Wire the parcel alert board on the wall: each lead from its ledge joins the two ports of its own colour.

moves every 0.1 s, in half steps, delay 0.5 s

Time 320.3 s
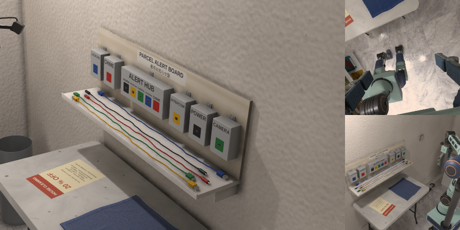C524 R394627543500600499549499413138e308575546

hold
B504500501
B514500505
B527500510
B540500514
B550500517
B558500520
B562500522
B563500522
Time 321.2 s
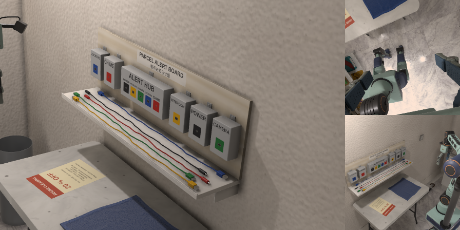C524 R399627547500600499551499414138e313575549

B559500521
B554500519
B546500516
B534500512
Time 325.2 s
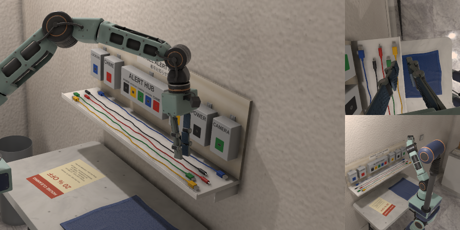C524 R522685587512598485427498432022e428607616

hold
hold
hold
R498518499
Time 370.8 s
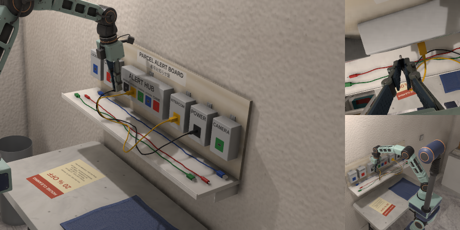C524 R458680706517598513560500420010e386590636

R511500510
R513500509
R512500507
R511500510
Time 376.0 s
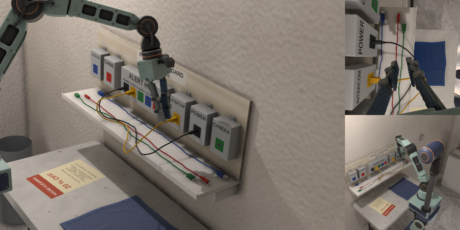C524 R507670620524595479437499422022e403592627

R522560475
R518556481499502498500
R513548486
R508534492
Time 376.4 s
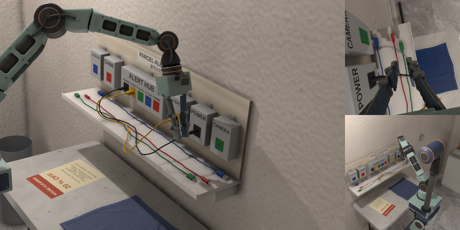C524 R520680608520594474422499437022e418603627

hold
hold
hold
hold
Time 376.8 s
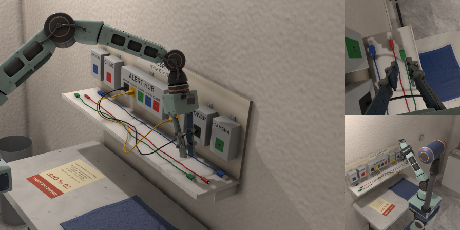C524 R524692603520594473421500439022e424608627

R504516491
R505534482498500499500
R507540479
R508536485498498499500
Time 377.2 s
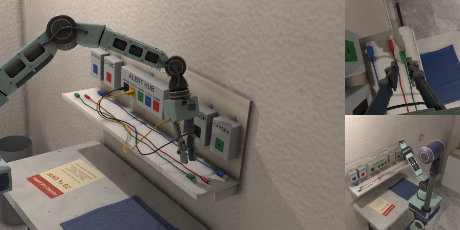C524 R524694603521594473421500439022e424609627

R507532488
R506528492
R503516495
hold
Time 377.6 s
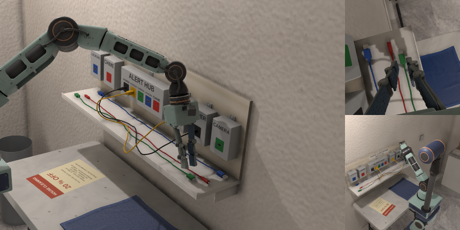C524 R525700600521594472421500439022e426611627

hold
R500500500500500500478
hold
hold
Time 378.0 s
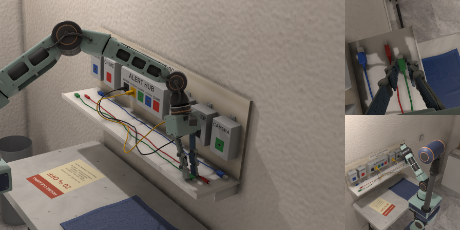C524 R527705598522593471421499438022e428613627

hold
hold
hold
hold
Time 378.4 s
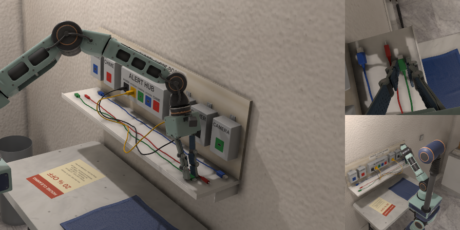C524 R526705598522593472421499438016e428613627

hold
R496476507500498500500
R491454513500494500500
R494454510500482500500
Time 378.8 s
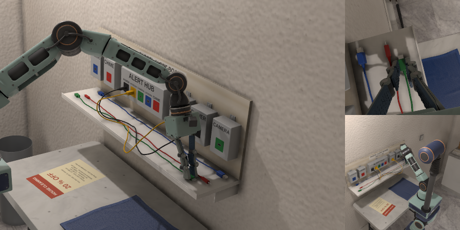C524 R526705598522593471421499438015e428613627

R502470499500470500500
R507482494500464500500
R508482492502462499500
R508484492500462500500
R509486494500460500500
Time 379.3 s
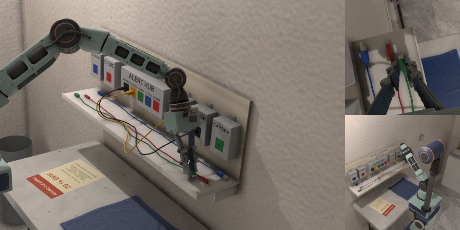C524 R525699600523593472424500435015e425609626

R509486494500460500500
R509484494500462500500
R509484494500462500500
R509484494502460499500
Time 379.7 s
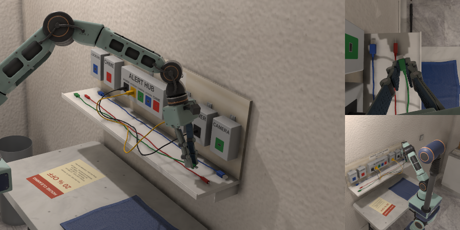C524 R527695599529593480444500417015e422603620

R508484492502460499500
R508484492500462500500
R507484494500462500500
R507486496500460500500
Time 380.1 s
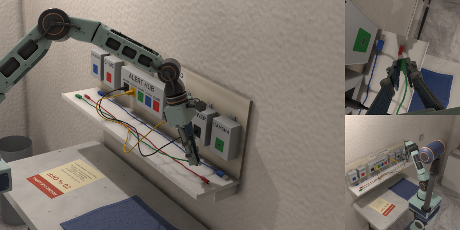C524 R529692597533594489470499405015e422599612

R509486494500460500500
R509484494500462500500
R506484492500460500500
R506486492500460500500
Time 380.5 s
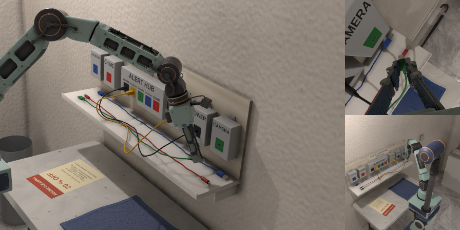C524 R530689596535594499499499400015e422597603

R509486494502462499500
R509484495502464499500
R515480502499470498500
R523478510499478498500
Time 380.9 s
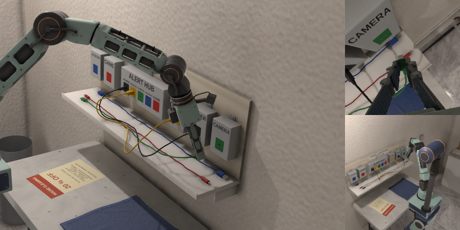C524 R532685595534594509528499404015e424598595

R530484519500488500500
R528494519
R518498514
hold
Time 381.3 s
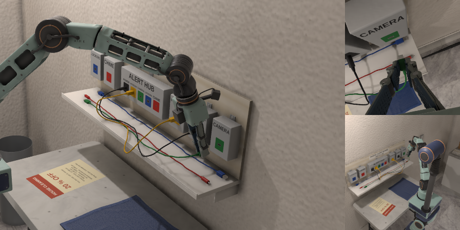C524 R534682593529594519554500416015e427601589

hold
hold
R503504505498500499500
R507508511498498499500
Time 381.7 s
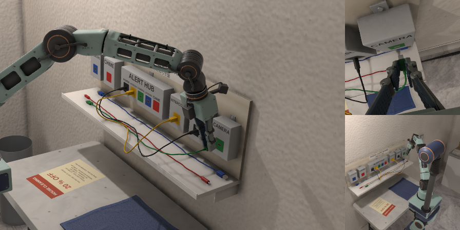C524 R540679597528594521560500420015e433607590

R509506512
R511502510
R510500508
R511500510
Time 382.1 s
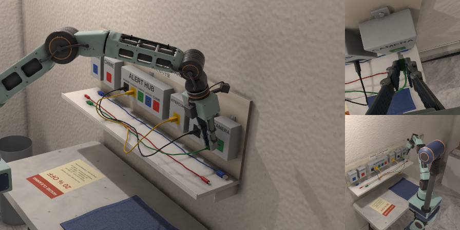C524 R540679597528594521560500420015e432607590

R513500509
R513502509
hold
hold
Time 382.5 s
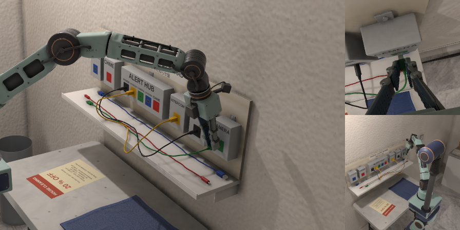C524 R542680600529594520561499420015e434609591

hold
R513502509
R518502514501500496500
R523502515503500495500
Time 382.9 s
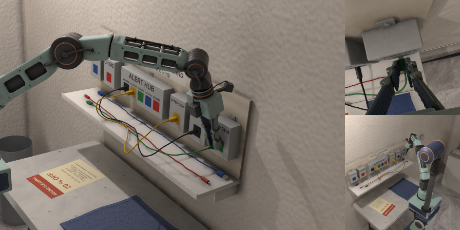C524 R543680601528594520561499421015e436611591

R523502517503500495500
hold
hold
R513502509
R507502502501500496500
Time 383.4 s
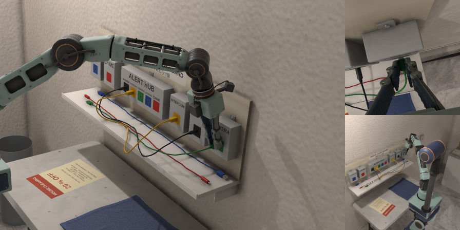C524 R544680601528594520561499421015e437613591

R502502499
R499502498
R499502498500500500500
hold
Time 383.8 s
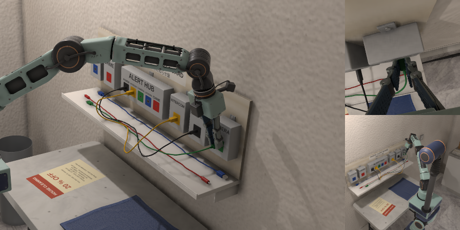C524 R544680602528594520560499420015e437613591

hold
R499502498500500500510
R499502498500500500507
hold
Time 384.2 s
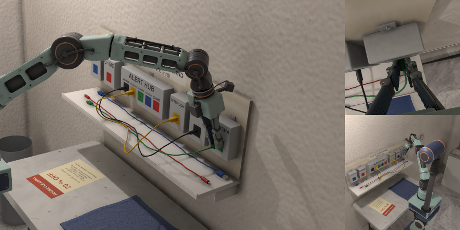C524 R544680602529593520560498420015e436611591

hold
R498494501
R489476499
R476458502498496501500
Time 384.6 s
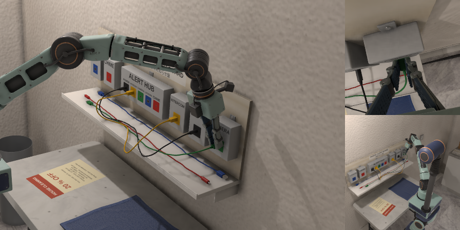C524 R544680601529594520560499420022e436611591

R456462528498486501500
R438480560498478501500e452446528
R429494581496474501500
R425498584496472501500
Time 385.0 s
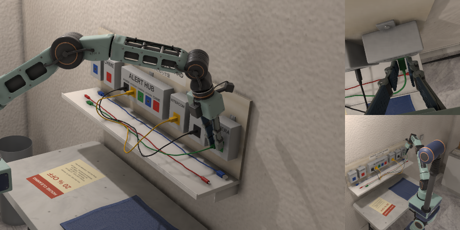C524 R544679601529594520560499420022e435609591

R425500584497470503500
R427500584497470503500
R426502586497470503500
R426500586497472503500
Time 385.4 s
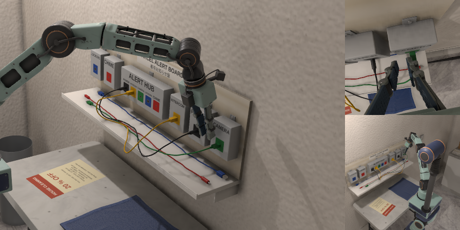C524 R533673609527594522569497428022e425599596

R427500584497472503500
R427500584497470503500
R427500584499470502500
R427500584499472502500
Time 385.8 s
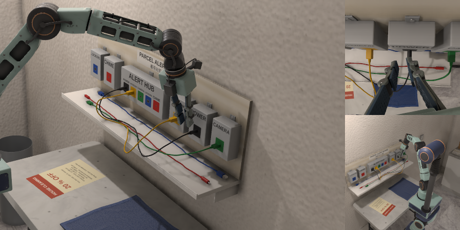C524 R516673628521595525584496445022e414591600

R425500584496472501500
R426502586496470501500
R427502584497470503500
R425500584497472503500
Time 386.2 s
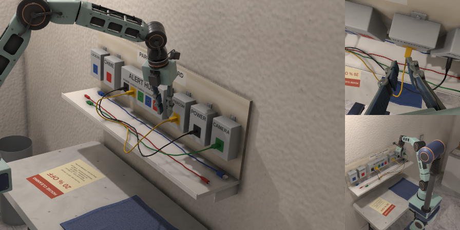C524 R500673646514595526593496465022e407586604

R425500584499472502500
R427500584499470502500
R429500583498470501500
R428500586496472501500
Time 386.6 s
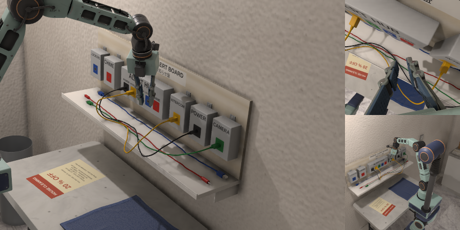C524 R484673664508596526599496486022e401584608

R423500585497472503500
R427502584499472502500
R427502584498470501500
R427502584498470501500
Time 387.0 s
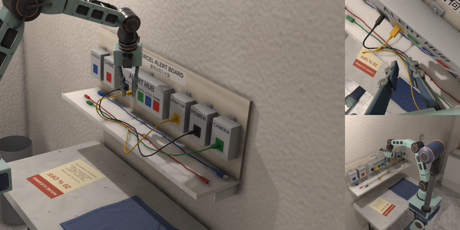C524 R468673682501597525600497508022e399584613

R431508581498472501500
R435520575499476502500
R452536559499484502500
R466552544500490500500
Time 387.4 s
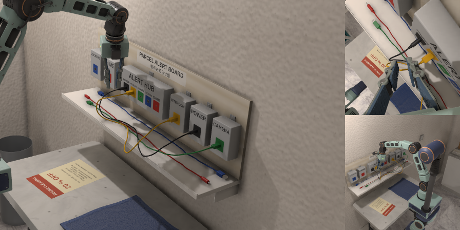C524 R451673700495597522596498529022e398587620

R481562528500494500500
R488566518
R495558512
R496546509
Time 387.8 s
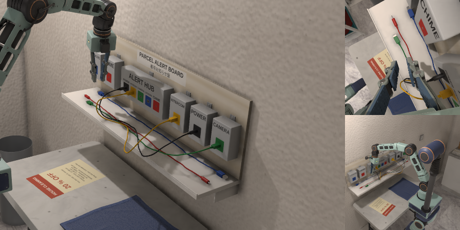C524 R436676717490598518588500547022e400592630

R497526505
hold
hold
hold
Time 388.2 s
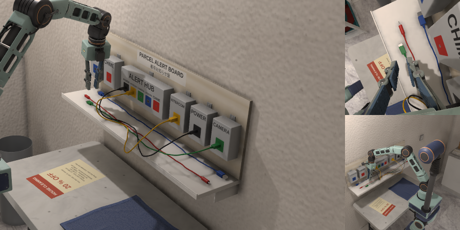C524 R432690723489598517586501551022e402596635

R500508506500494500500
R497516513500486500500
R496522518500480500500
R495526520502478499500
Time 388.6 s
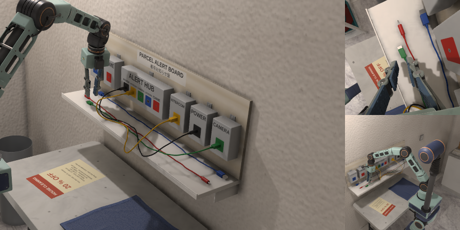C524 R431694724489598518586500551022e402597636

R495530518502482499500
R495532512500490500500
R494532508500496500500
R496528507
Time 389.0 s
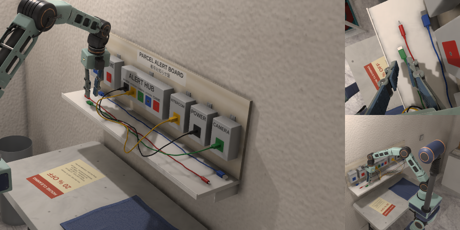C524 R431696726488598517583500556022e404600638

hold
R500506500
hold
R500504500500500500478
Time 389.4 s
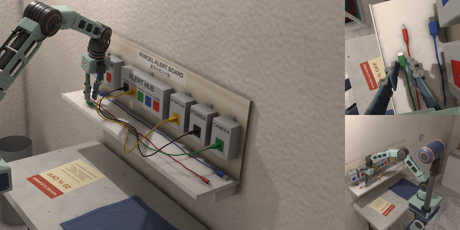C524 R430702729486598516576500565022e406603641

hold
hold
hold
hold
